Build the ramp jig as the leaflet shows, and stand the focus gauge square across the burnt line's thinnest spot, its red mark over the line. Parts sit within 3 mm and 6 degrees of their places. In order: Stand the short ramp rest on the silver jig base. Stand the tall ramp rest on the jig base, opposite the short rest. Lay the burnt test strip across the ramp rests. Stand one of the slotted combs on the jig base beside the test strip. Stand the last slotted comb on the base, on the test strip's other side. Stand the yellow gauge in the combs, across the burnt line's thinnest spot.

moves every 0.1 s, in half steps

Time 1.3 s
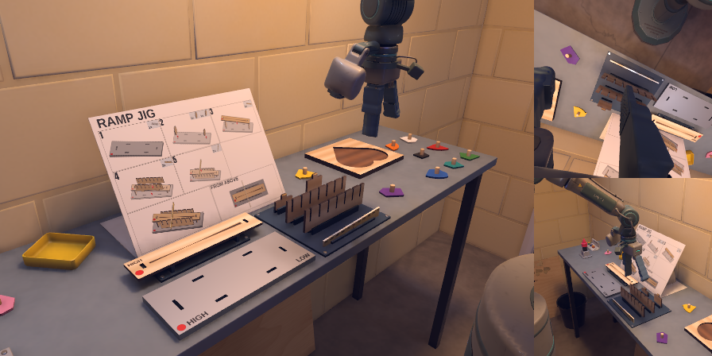C525 R555573465500600500437500422090e589459391

R500498497
R497494498
R494490498
R482486501500492503500
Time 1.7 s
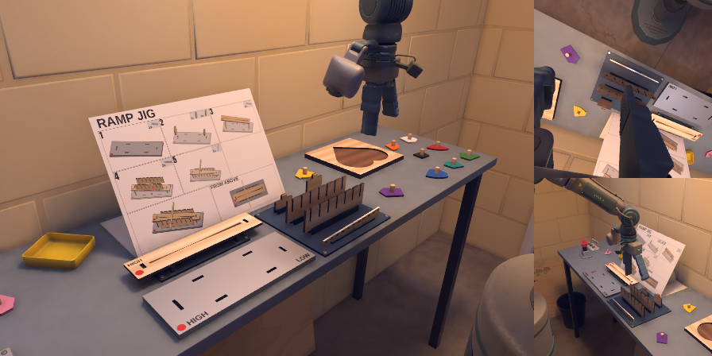C525 R554572465500600500437500422090e589459390

R469488505500482503488
R454492508501470506500
R443498510501458508481
R433500513502446511500
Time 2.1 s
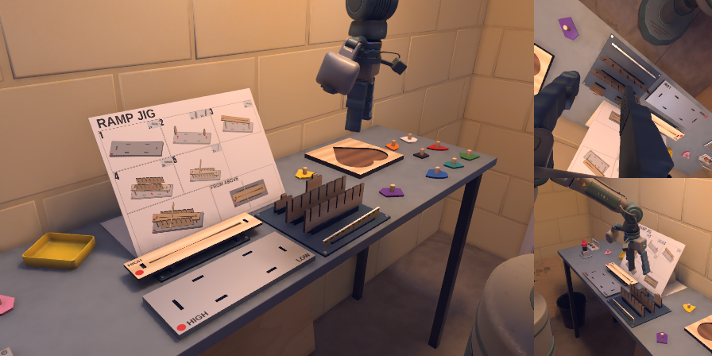C525 R544571467495600500458498409059e586460393

R429502515503438512483
R427504516505430514500
R426508513505426514481
R426510513501424513500
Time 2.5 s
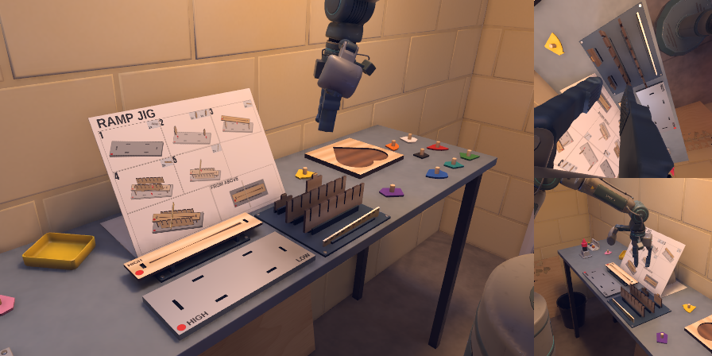C525 R529572471487599498507499400028e581465398

R429514512498426513489
R435520511494432515500
R440526508494438515500
R448532507494448515500
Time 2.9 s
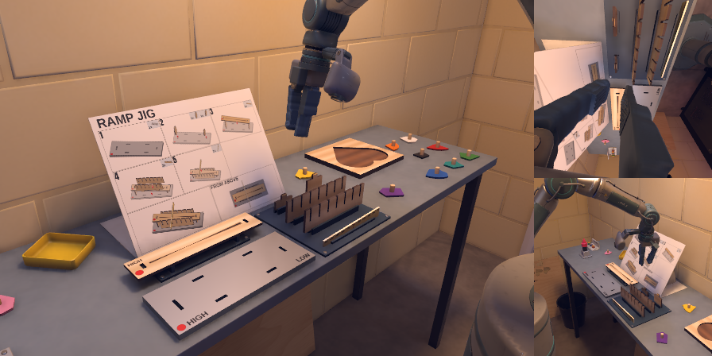C525 R517576473482598488547497412022e573473407

R460538503497456515500
R474540501497470510500
R487538498500482507500
R494530498499492504500
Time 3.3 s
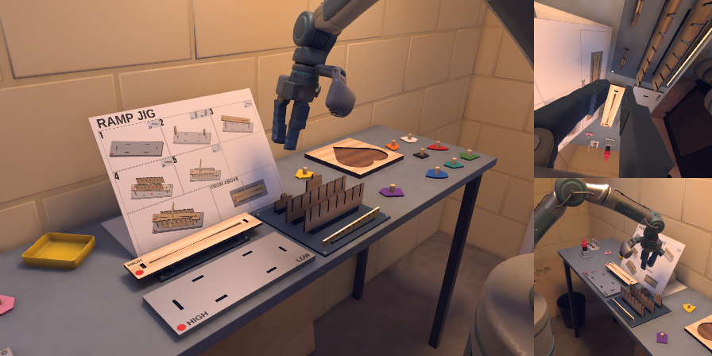C525 R511585474479596480567499426022e569481414

R500520497
R501510498
hold
hold
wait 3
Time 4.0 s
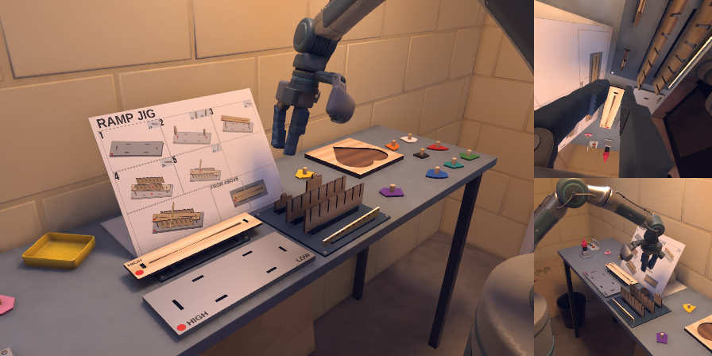C525 R511588474479596480568500426022e569482415

R501496496
R500494493
hold
R501496496
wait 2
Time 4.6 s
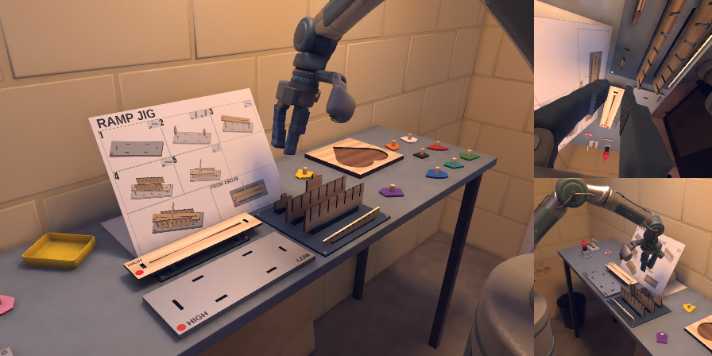C525 R511588474479596480568500426022e569482414

R500502497
R500512497e498520503
R501530496e498538503
R501546496e498550503
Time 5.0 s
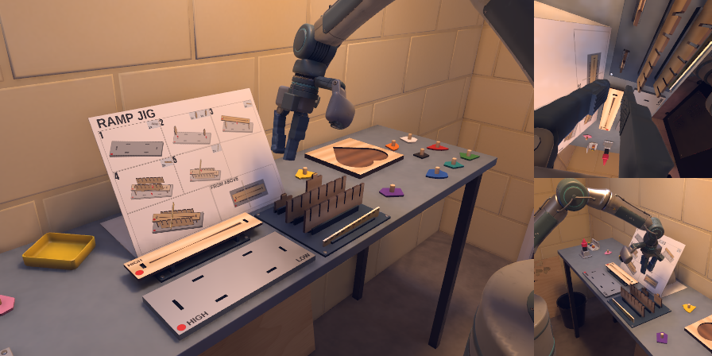C525 R511591474479596480568500426022e569485415

R500554497e495554506
R500546497e496550505
R502542497e498548503
R502536497e499546502
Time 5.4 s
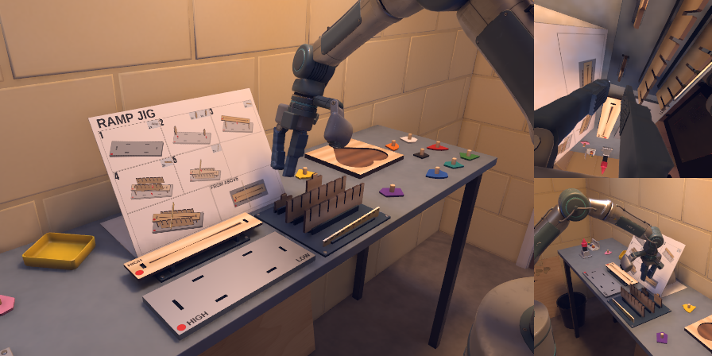C525 R511601474479596480568500426022e568495415

R501540498e498548503
R500538497e496548502
R500532497e498546499
R501516496e498532499
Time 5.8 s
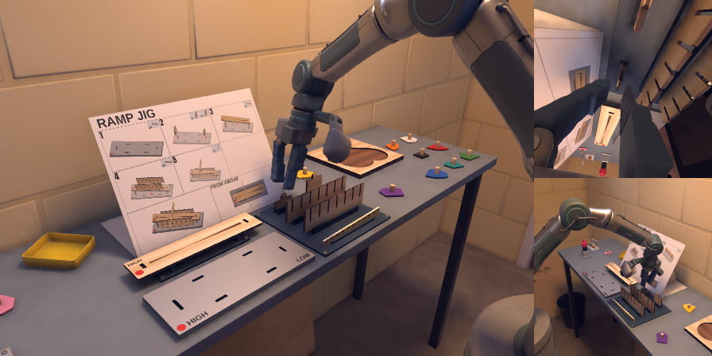C525 R511610474479596480568500426022e568503415

hold
hold
hold
hold
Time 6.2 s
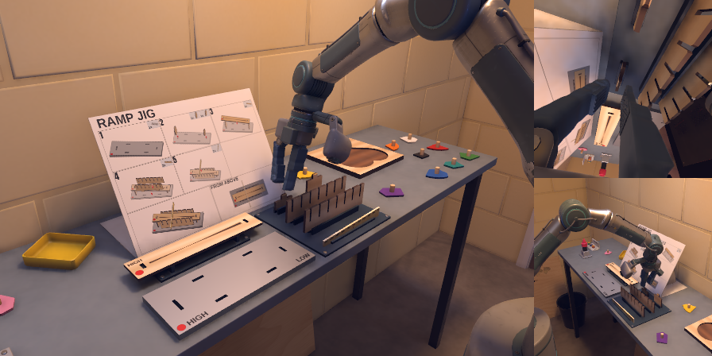C525 R511610474479596480568500426022e569504414

hold
R498512499
R496524502
R494532501
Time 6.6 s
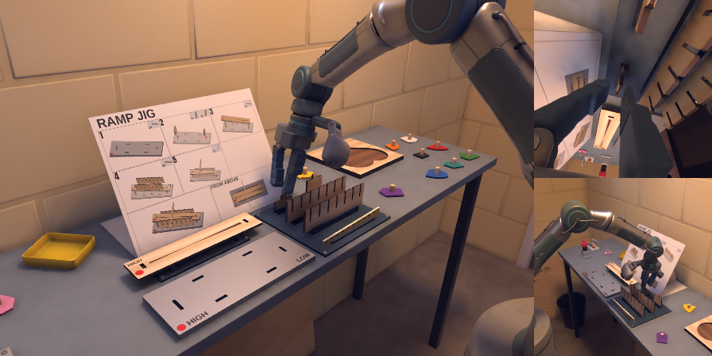C525 R511613474479596480568500426022e568506416

R497530500
R498528499
R498524499
R498516499
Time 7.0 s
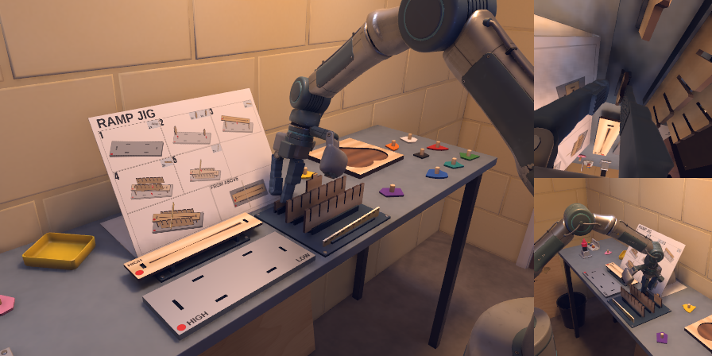C525 R510620475479596480568500426022e567509418

R498510499
hold
hold
hold
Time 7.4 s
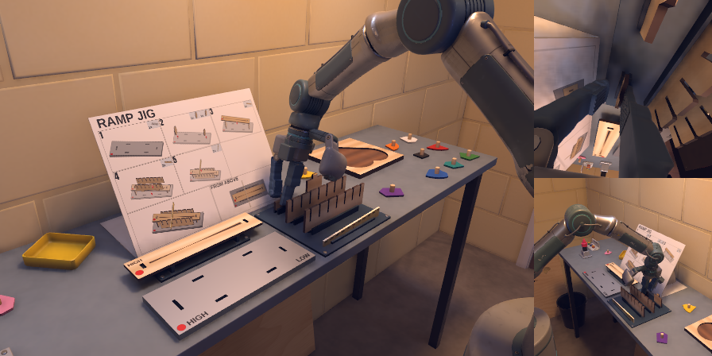C525 R510621475479596480568500426022e566510418

R500498497500500500478
hold
hold
hold
hold
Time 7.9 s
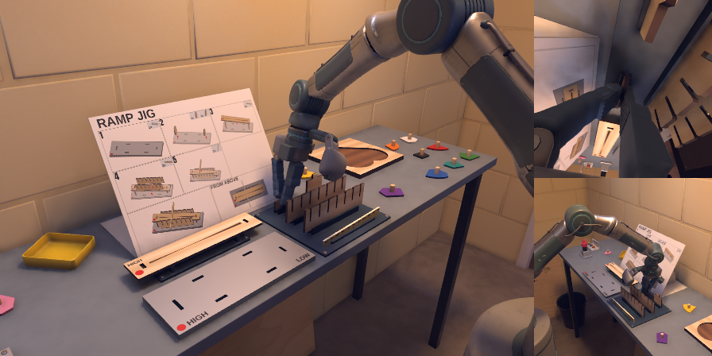C525 R510621475479596480568499426005e566510418

hold
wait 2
R501490498
R501482498
R500464497502502501500
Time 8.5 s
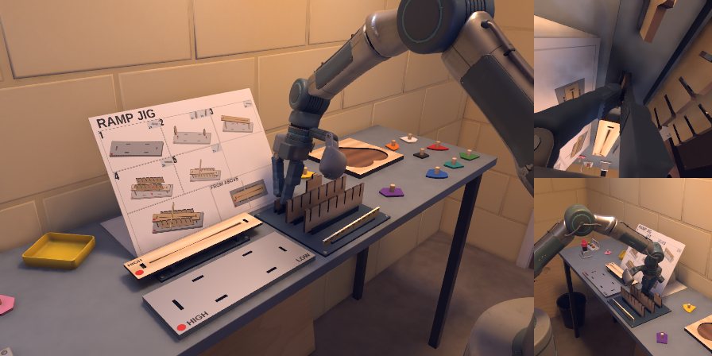C525 R510619475479596480568499426005e566509418

R499450494503506500500
R499436484504520498500
R499434472506536495500
R497438453509552494500
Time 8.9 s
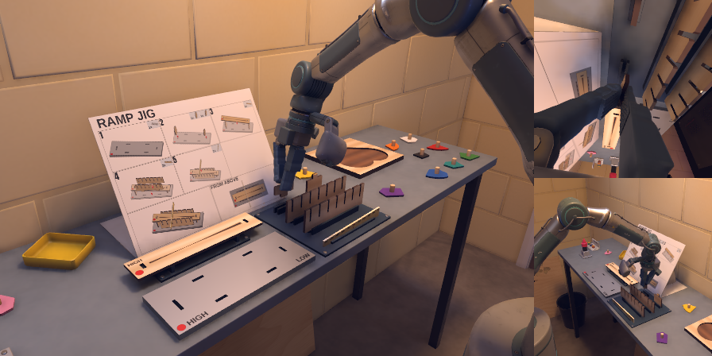C525 R510608472478596485557501418005e569501411

R495448439510562493500
R494462426508570496500
R495476422504574498500
R495486419500576500500
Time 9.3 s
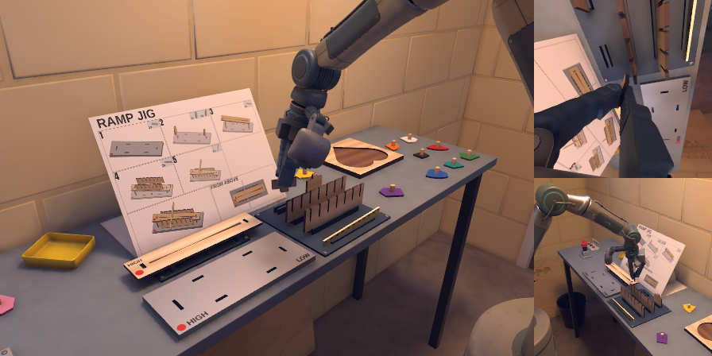C525 R509601459477597502513505401005e573488394

R495492419498576503500
R495500419495576506500
R496508420494572508500
R494518426496566509500
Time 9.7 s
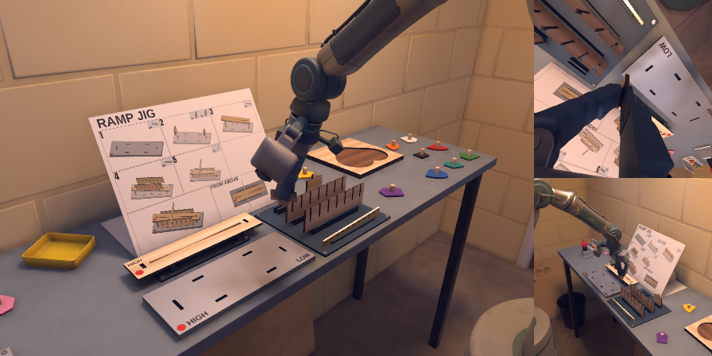C525 R507601443478597512461502408005e576482382

R496530435497558508500
R498540452500548507500
R499546467500540507500
R500546483499526504500
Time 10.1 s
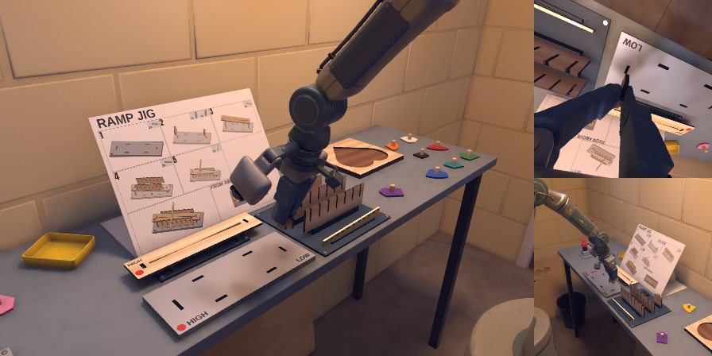C525 R507609433478596519431499427005e574481378

R502540491500514503500
R502530497
R502516497
R501506498
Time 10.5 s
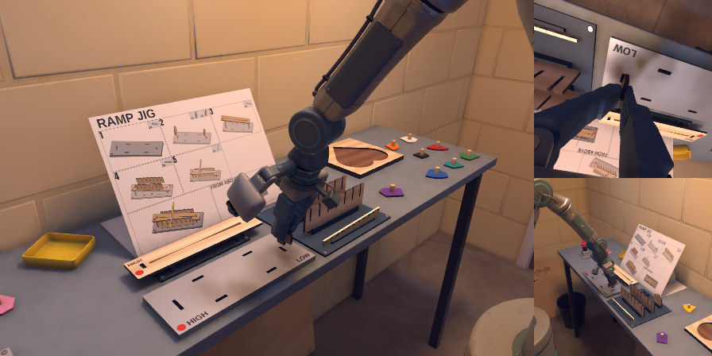C525 R506616432478595521427498432005e570483379

hold
hold
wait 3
R503498502
hold
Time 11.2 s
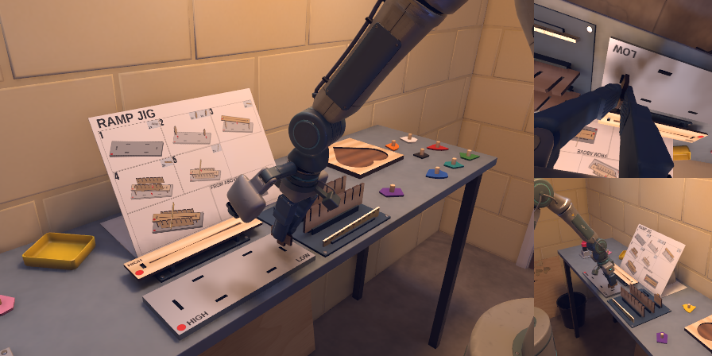C525 R507616432478595521427498432005e570483380

hold
hold
R505500496
R508504496501500498500
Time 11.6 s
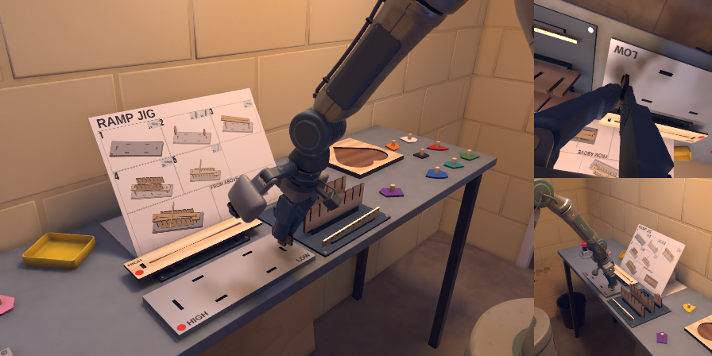C525 R507616432478595521427498432005e570483380

R507508498
R504510498
R501512498
R501510498
